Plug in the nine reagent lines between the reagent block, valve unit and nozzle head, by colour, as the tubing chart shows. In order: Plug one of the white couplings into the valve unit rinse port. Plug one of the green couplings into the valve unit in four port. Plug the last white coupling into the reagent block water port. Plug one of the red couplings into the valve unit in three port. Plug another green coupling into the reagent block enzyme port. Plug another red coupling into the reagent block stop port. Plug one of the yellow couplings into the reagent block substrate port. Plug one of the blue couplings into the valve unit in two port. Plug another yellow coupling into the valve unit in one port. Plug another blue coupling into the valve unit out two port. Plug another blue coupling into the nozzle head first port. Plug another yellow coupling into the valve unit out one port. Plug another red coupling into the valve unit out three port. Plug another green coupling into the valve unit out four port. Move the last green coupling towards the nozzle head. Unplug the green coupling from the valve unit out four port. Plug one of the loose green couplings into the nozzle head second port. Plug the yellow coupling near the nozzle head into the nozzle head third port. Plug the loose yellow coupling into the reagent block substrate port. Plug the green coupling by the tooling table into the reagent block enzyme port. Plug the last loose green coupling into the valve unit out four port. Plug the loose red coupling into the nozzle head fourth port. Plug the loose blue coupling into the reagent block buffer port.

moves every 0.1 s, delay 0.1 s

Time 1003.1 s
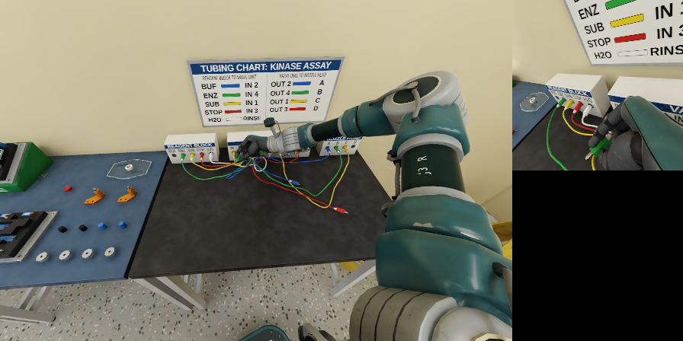C546 R485618383424558471468506595000t496546617i519541619m507545562r490543556l478542551e573541325 E476546

Rt520520491i502493496
Rt510512494i500501503
Rt506478511i494528516m500498503r500499502l501499502
Rt505481510i495523514m499497512r500497510l501497509
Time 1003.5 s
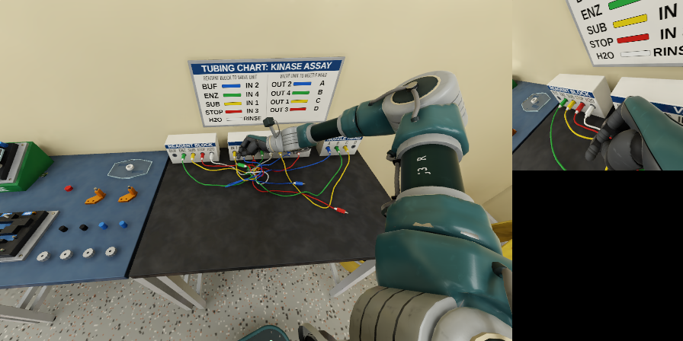C546 R484617383424558471468505595000t510558614i521529612m507547562r490543556l478542551e573541325 E476546

Ri496519511
R501500499501500499500t506489505
R502501500503500498500
R502500499t506490504i499511504
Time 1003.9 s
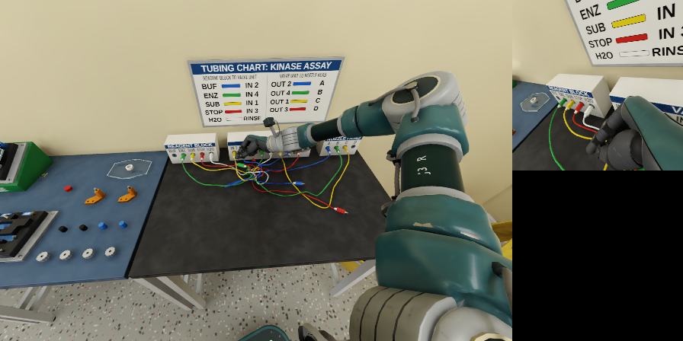C546 R485618384424559471468505595000t508551620i519540621m506544574r490540566l479539559e573541325 E476546

Rt506492504i499510504
Rt506494502i500506502m500500499r500500499l500500499
Rt503495502i500506503m500500498r500500498l500500498
Rt503491503i500512505
Rt500480505i499526508l500501499
